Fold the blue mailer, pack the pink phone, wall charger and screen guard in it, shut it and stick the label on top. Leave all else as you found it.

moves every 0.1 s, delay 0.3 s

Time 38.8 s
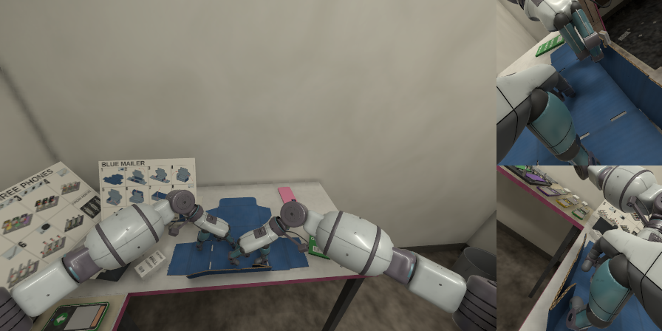C531 R498657349476597496404476483032t523522637i524595639m508554593e623609291 L469663368500600501400500497085t522514650i522371653m508445593e374610284 E499531

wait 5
Rt500499500 Lt497493501
Li503516504
hold
hold
hold
R512499513500499500500
R525497522
R536497521500499500500e514489497
R538498510499500501500e520489490 Li504517504
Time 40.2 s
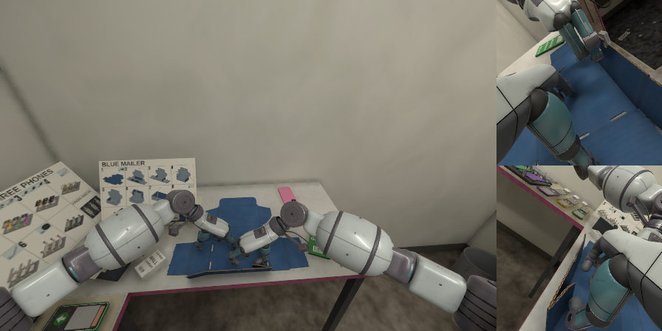C531 R498657349476597496404476483033t524521637i524595639m508554593e623609291 L469663368500600501400500497085t522514650i521371653m508445593e374610284 E499531

R533486499499503505500
R526474493498506508500
R520472499498506507500
R517479511499505503500 Lt498493502
R514492530500504496500
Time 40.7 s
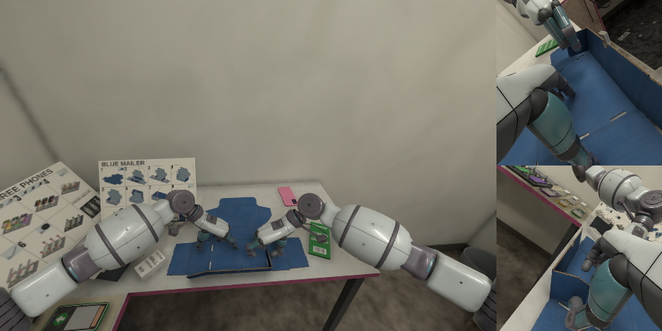C531 R515651354472596496405471485033t524521637i524595639m508554593e634604284 L469663368500600501400500497085t522514650i521371653m508445593e373610283 E499531

R512503544500503490500e487487526
R511508551500502486500 Li505516504
R511510552500501486500
R509514550501501488500
R507519546501501490500
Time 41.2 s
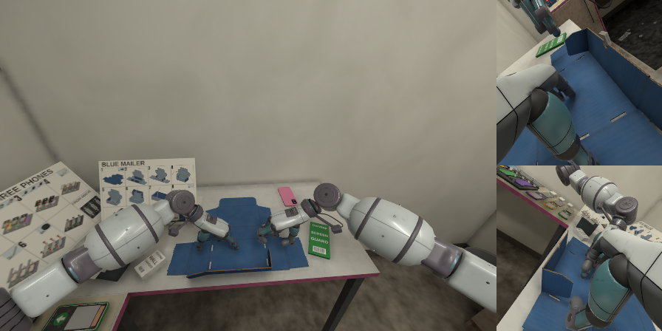C531 R522644362473596498404473492033t524521637i524595639m508554593e634600286 L469663368500600501400500497085t521514650i521372653m508445593e373611284 E499531

R503526537e477500521
R500533527 Lt498493501
R499535515501500499500
R499533506
R499525502
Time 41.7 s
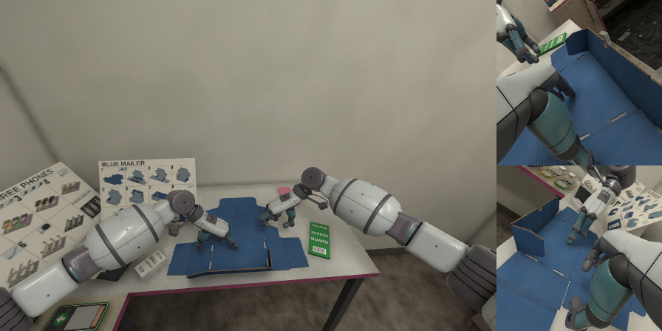C531 R527651385490599499401490493033t524521637i524595639m508554593e621597301 L469663368500600501400500497085t522514651i522372653m508445593e374611284 E499531

R500518501
R500510502
hold
hold
R497504502
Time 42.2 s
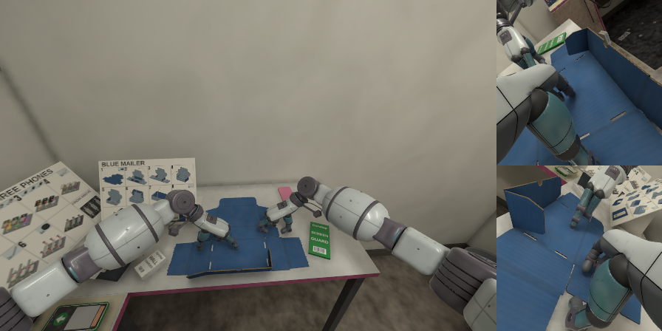C531 R527665389491600500401491493033t524521637i524595639m508554593e616602302 L469663368500600501400500497085t522513651i522371653m508445593e374610284 E499531

R494503503t499500500
R492503503
R491503502
R492503501t500500501
R492503501
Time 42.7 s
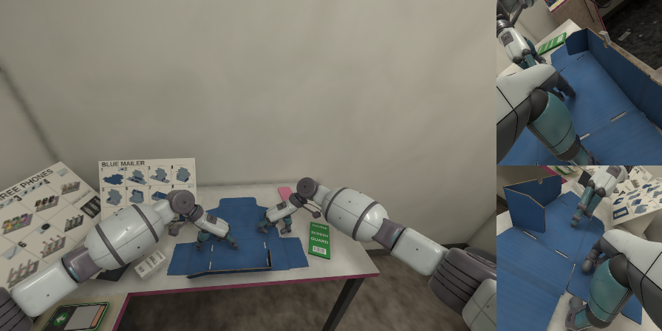C531 R526665389491600500401491493033t524521637i524595639m508554593e616602302 L469663368500600501400500496085t522514651i522371653m508445593e373610284 E499531

hold
hold
Rt500503499
hold
Rt500504499
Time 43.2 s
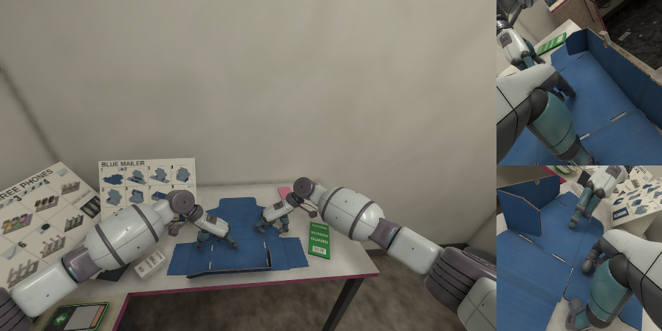C531 R523664389491600500401491493035t523519638i524595639m508554593e614602303 L469663368500600501400500496085t522514651i522372653m508445593e373610284 E499531

R496502502
R495499501t501504499
R494496501
R494492501t501505497e501494503 Lt497493501
R491486501t501506497
R487481501
R482480500t500507497
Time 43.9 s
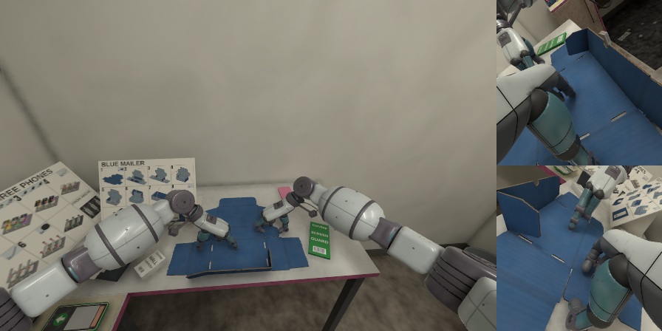C531 R523663389491600500401491493035t524519639i524595639m508554593e615601303 L469663368500600501400500497085t522514651i522372653m508445593e373610283 E499531

R477483500
R473488499t499507497
R472492500
R473497500499500502500
R473500501499500503500e489503505
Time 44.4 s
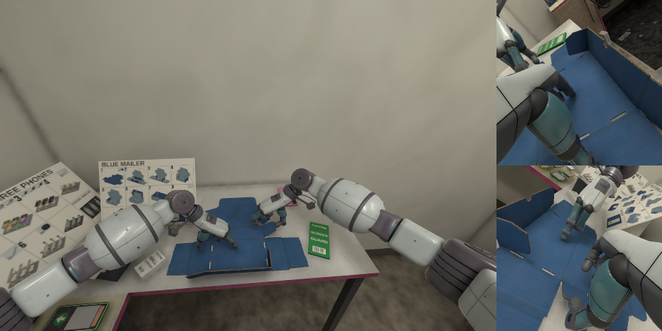C531 R518653389491600500401492493032t524522637i524595639m508554593e614598306 L469663368500600501400500496085t521514650i522372653m508445593e373611284 E499531

R474502501499500506500t500500501e490507503
R475504501499500509500t501498501e490512499
R478511500499500511500t500498501
R479514501500500512500t500498501
R483520501499500512500t499498501
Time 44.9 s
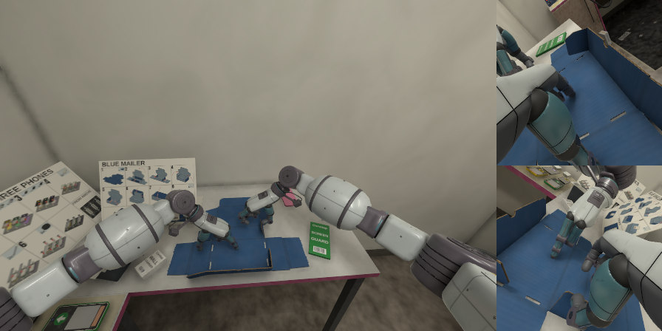C531 R505650388488599499401488493029t523526635i524595639m508554593e609599309 L469663368500600501400500496085t521514650i522371653m508445593e374610283 E499531

R485523501499500511500t499498502
R491520502499500508500
R496512502t500499501 Lt498493502
R499504502t500499500
Rt501499500
